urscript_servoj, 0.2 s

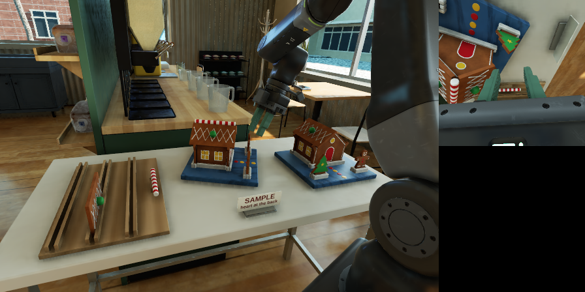R joints 20 33 82 26 69 74, 518 -134 178, 10 40 -91, -97 26 1, 38. Torso joints 441. Base. Camera 44 390 429, 71 -57 -41, -61 -79 4
servoj([0.3537, 0.5804, 1.4366, 0.4532, 1.2103, 1.3003])
rq_move(168)
set_torso([0.441])
set_base([0.000, 0.000, 0.0000])

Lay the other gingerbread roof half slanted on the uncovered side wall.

servoj([0.2381, 0.5487, 1.5032, 0.4791, 1.1090, 1.3779])
set_base([0.000, 0.000, 0.0001])
